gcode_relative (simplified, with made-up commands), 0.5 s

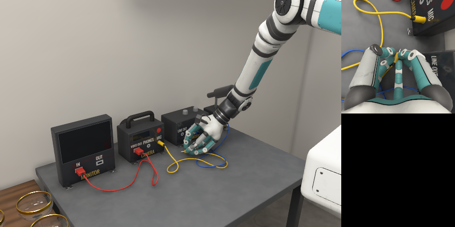R 697 -158 23, 45 48 -75, 54 -82 -20, 24, tips 0 -24 146, 12 -4 146, 13 18 147, -6 12 147, -14 -8 148. Base. Camera 34 603 573, 66 -65 -38, -70 -71 1

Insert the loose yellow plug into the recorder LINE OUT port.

G91 G1 X-0.3 Y0.4 Z0.0 A0.0 B0.0 C0.0 S33.5
M100 (ring) -8.9 5.3 1.3
M100 (little) -10.1 2.0 1.4
